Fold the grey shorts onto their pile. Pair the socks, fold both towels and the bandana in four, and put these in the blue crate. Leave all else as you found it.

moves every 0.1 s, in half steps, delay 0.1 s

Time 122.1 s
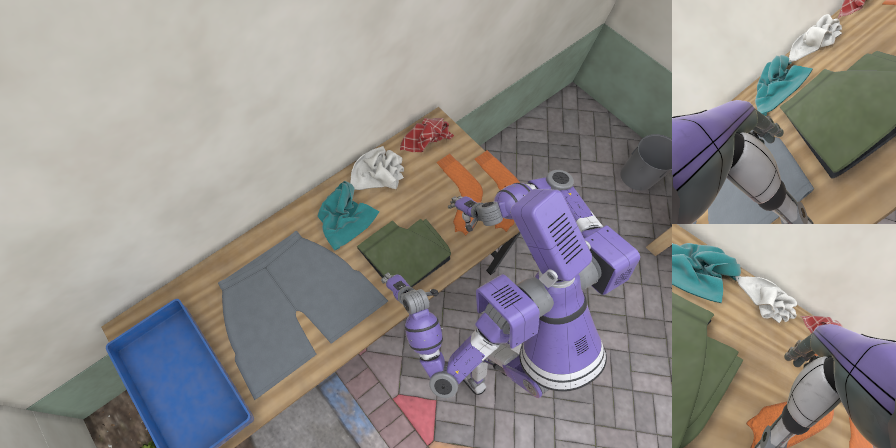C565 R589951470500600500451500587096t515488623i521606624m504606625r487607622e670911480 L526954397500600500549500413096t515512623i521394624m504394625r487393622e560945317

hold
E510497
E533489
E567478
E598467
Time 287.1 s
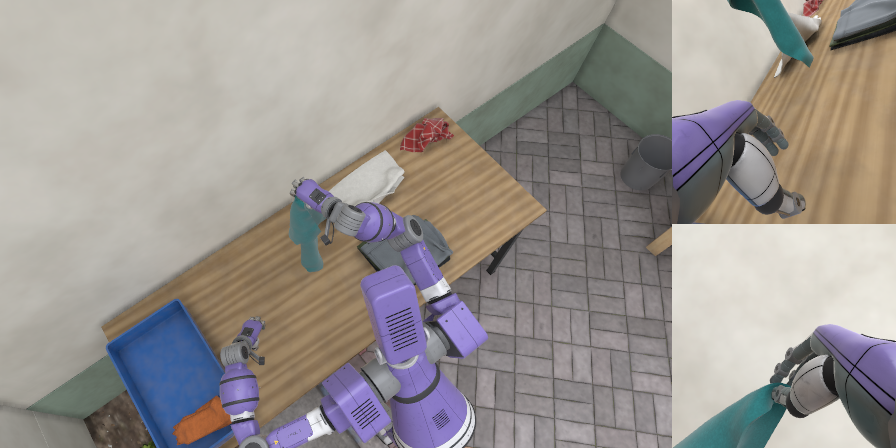C565 R446833434463578550435440545001t519544622i526559626m504560627r487552622e526867416 L400947355500600501483501402057t515489624i521417625m504417625r488417621e414903260

R495488487e497488492
Ri493476489e499496497
hold
hold
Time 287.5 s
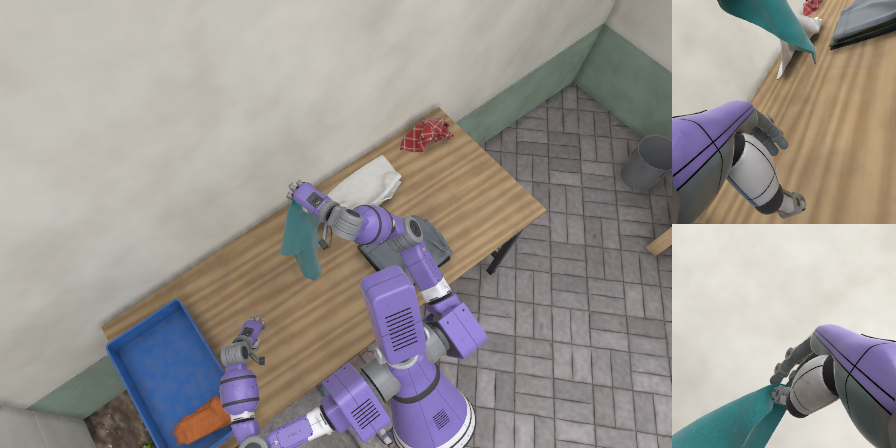C565 R445830430462577551435439544001t519544622i526559626m504560627r487552622e525864414 L400947355500600501483501402057t515489624i521417625m504417625r488417621e414903260

hold
E504492
E515468
E529436
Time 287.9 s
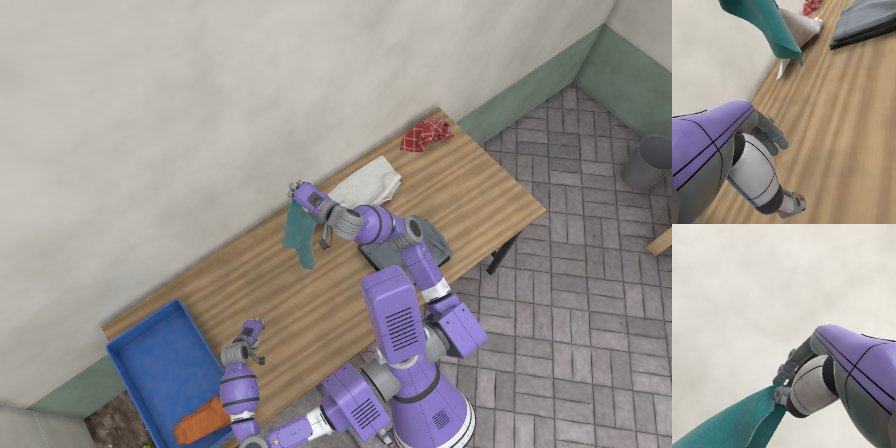C565 R445830431462577551435438544000t517544622i522560626m504559627r487552622e525864415 L400947355500600501483501402057t515489624i521417625m504417625r488417621e414903260

E542409
E546399
E541409
E528437
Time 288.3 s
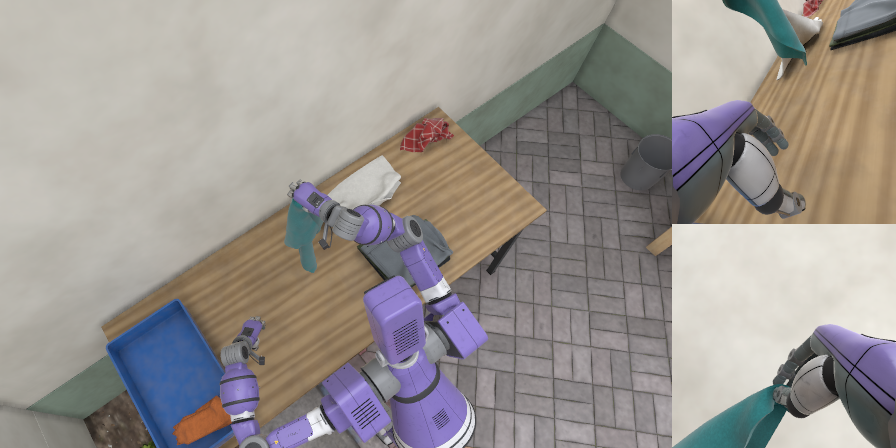C565 R445830431462577551435438544000t517544622i522560626m504559627r487552622e525864415 L400947355500600501483501402057t515489624i521417625m504417625r488417621e414903260

hold
hold
hold
hold
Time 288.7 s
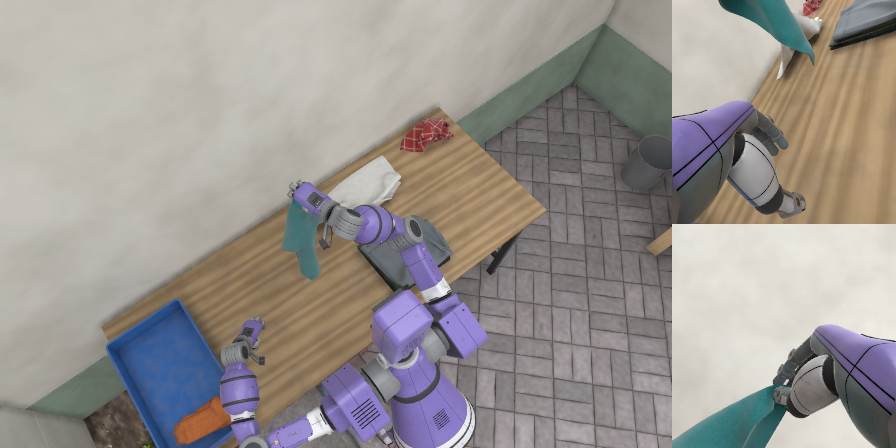C565 R445830431462577551435438544000t517544622i522560626m504559627r487552622e525864415 L400947355500600501483501402057t515489624i521417625m504417625r488417621e414903260

hold
hold
hold
hold
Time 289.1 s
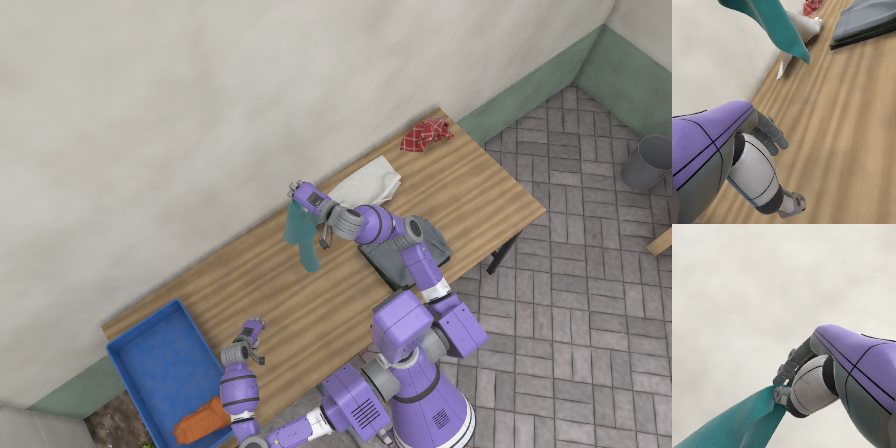C565 R445830431462577551435438544000t517544622i522560626m504559627r487552622e525864415 L400947355500600501483501402057t515489624i521417625m504417625r488417621e414903260

hold
hold
hold
hold
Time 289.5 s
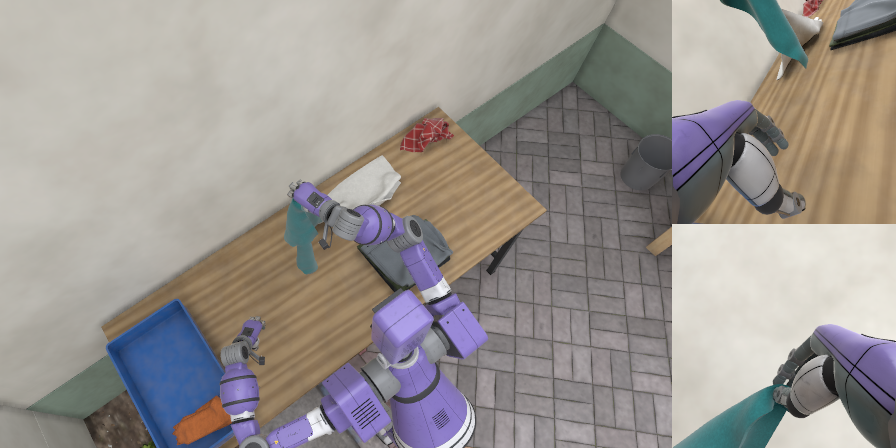C565 R445830431462577551435438544000t517544622i522560626m504559627r487552622e525864415 L400947355500600501483501402057t515489624i521417625m504417625r488417621e414903260

hold
hold
hold
hold
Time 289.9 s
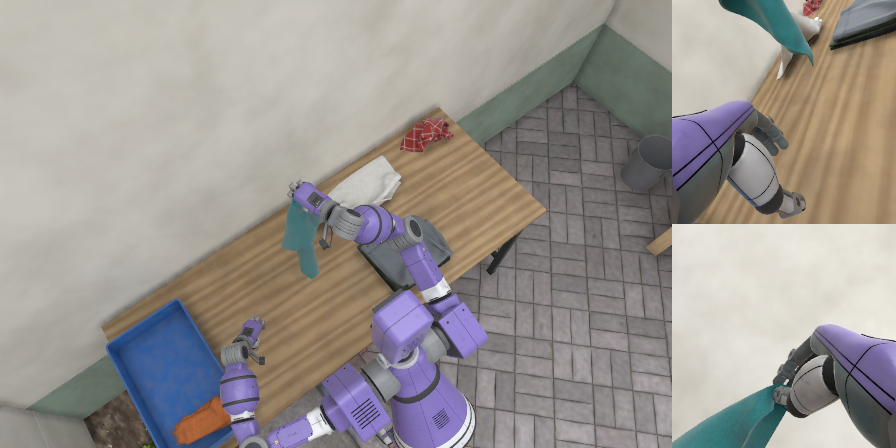C565 R445830431462577551435438544000t517544622i522560626m504559627r487552622e525864415 L400947355500600501483501402057t515489624i521417625m504417625r488417621e414903260

hold
hold
hold
hold
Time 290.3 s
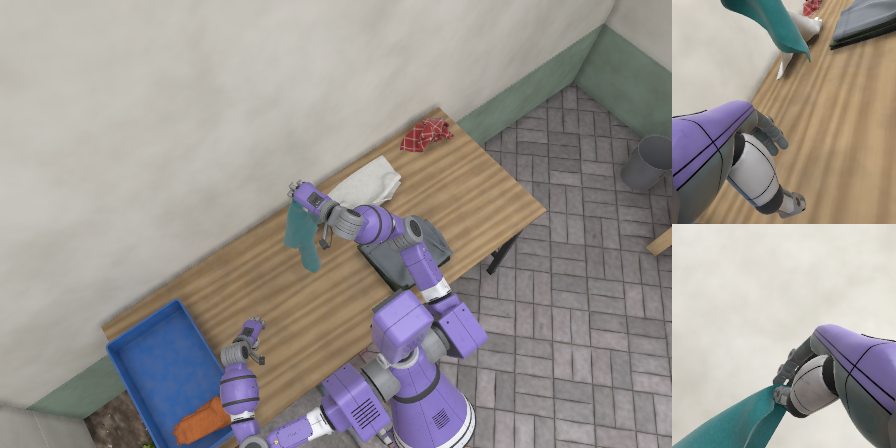C565 R445830431462577551435438544000t517544622i522560626m504559627r487552622e525864415 L400947355500600501483501402057t515489624i521417625m504417625r488417621e414903260

hold
hold
hold
hold
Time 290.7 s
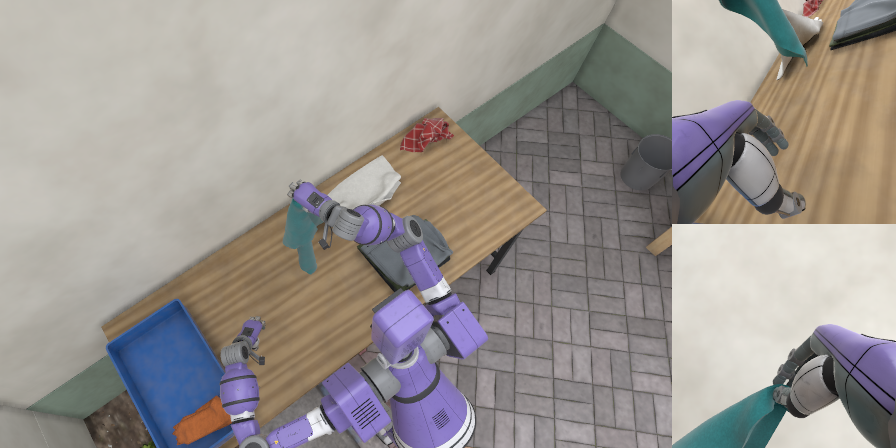C565 R445830431462577551435438544000t517544622i522560626m504559627r487552622e525864415 L400947355500600501483501402057t515489624i521417625m504417625r488417621e414903260

hold
hold
hold
hold
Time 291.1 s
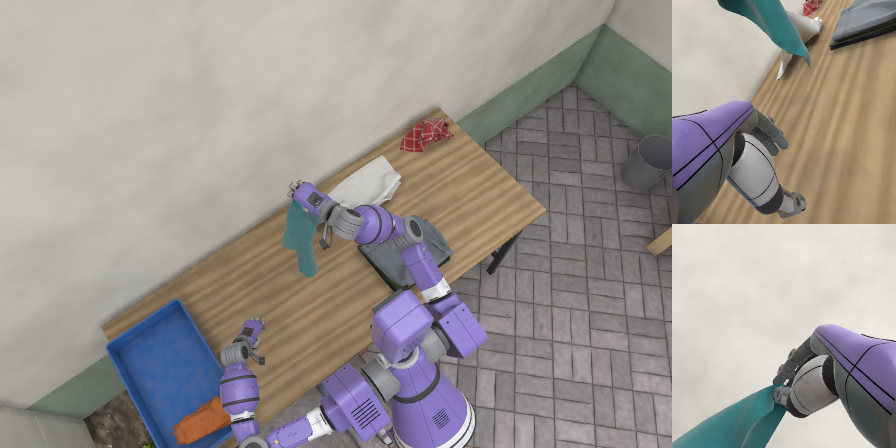C565 R445830431462577551435438544000t517544622i522560626m504559627r487552622e525864415 L400947355500600501483501402057t515489624i521417625m504417625r488417621e414903260

hold
hold
hold
hold
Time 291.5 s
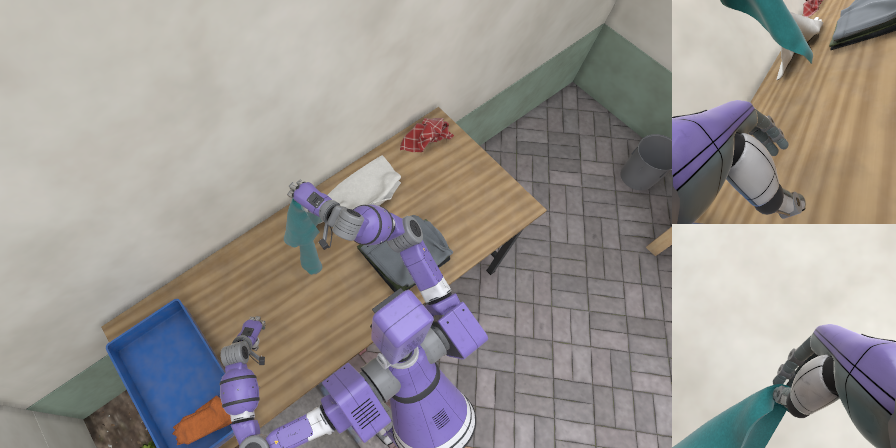C565 R445830431462577551435438544000t517544622i522560626m504559627r487552622e525864415 L400947355500600501483501402057t515489624i521417625m504417625r488417621e414903260

hold
hold
hold
hold
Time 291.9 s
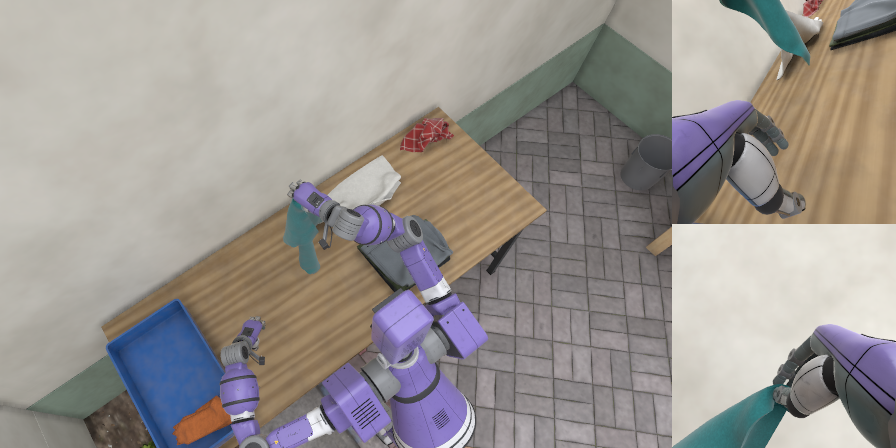C565 R445830431462577551435438544000t517544622i522560626m504559627r487552622e525864415 L400947355500600501483501402057t515489624i521417625m504417625r488417621e414903260

hold
hold
hold
hold
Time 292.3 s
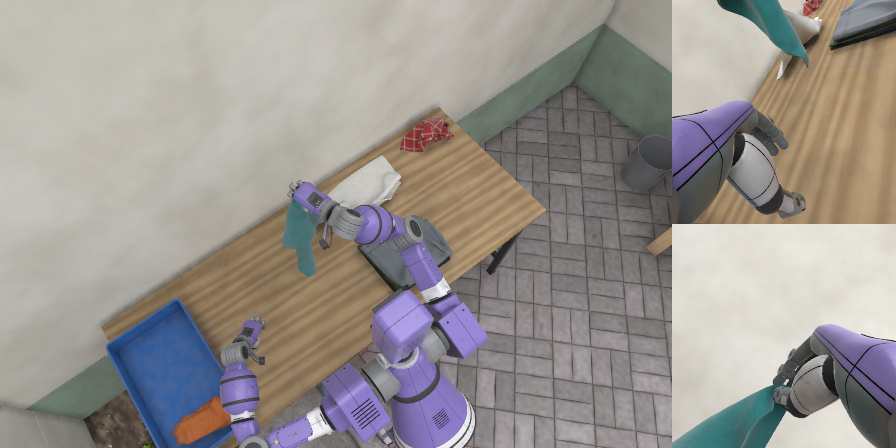C565 R445830431462577551435438544000t517544622i522560626m504559627r487552622e525864415 L400947355500600501483501402057t515489624i521417625m504417625r488417621e414903260

R498504489500498500500 L497500508
R498510476501496498500 L494502515500502500500
R499516464501496496500e503502502 L492504524
R500522457502494494500e512492504 L490504527500502500500t500497500i500503500m500503500r500503500
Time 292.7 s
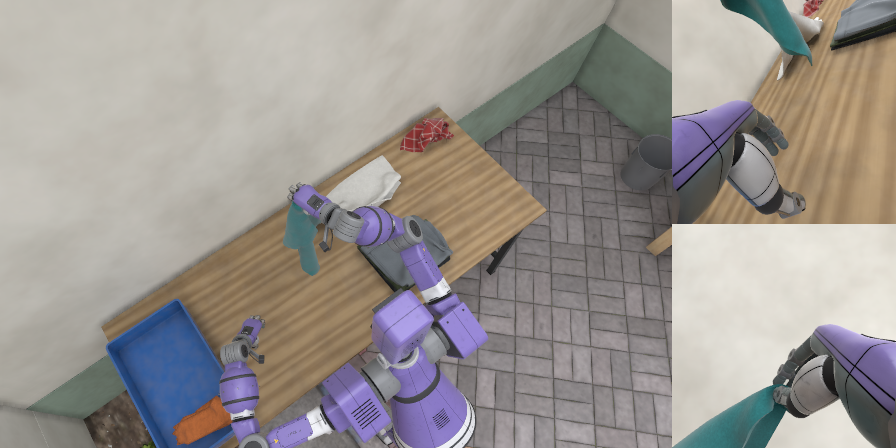C565 R445831428461577551434439543000t517544622i522560626m504559627r487552622e525865415 L400948356500600501482501402057t515489624i521417625m504417625r488417621e413905262

R502526451502492494500e521486506 L489504532500502500500t501493500m500502500
R502530447500492493500e515492504 L489506534499504502500t500497500i500502500m500502500r500502500
R505530446500492493500e504498501 L489506534t501493500i500504500m500502500r500501500
R504532448500492493500 L490506533500504500500t500499500i500503500m500503500r500503500
